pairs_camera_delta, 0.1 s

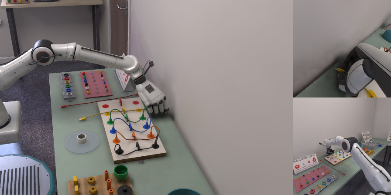R 68 73 1779, 18 73 66, 63 43 -65, 0, tips 24 50 155, 26 80 157, 9 61 105, -14 57 94, -31 55 85. Base. Camera 1002, 4 -85 -53

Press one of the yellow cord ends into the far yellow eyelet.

position x=+0 y=+1 z=+1 thumb thumb_x=+1 thumb_y=+12 thumb_z=-6 index index_x=+2 index_y=-11 index_z=-7 middle middle_x=+0 middle_y=-1 middle_z=-5 ring ring_x=+0 ring_y=+0 ring_z=-4 little little_x=+1 little_y=+1 little_z=-4 | base forward=+0 left=+0 turn_left=+0.0
